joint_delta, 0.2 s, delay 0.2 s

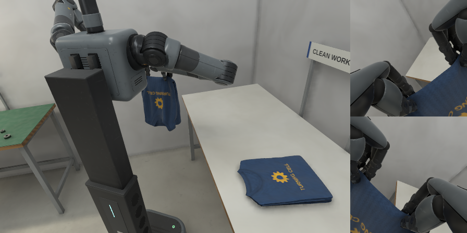R joints 32 59 -59 144 14 -80 78, 452 -63 1237, 11 11 -99, 98 15 12, 2, tips 15 34 125, 24 51 125, 6 53 126, -13 48 121. L joints 121 61 -142 144 14 -51 135, 455 65 1236, 11 -10 -99, -98 14 -12, 3, tips 17 -34 124, 24 -53 126, 6 -53 126, -13 -48 121. Torso joints 940. Base. Camera -605 -587 1655, 78 37 -51, 36 -93 -11

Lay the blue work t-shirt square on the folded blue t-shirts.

R460469536495490487461498t504525491i499488495m500492496r500500500 L499496502497503500501497t503477491i499515494m500509495r500500500 B483501424
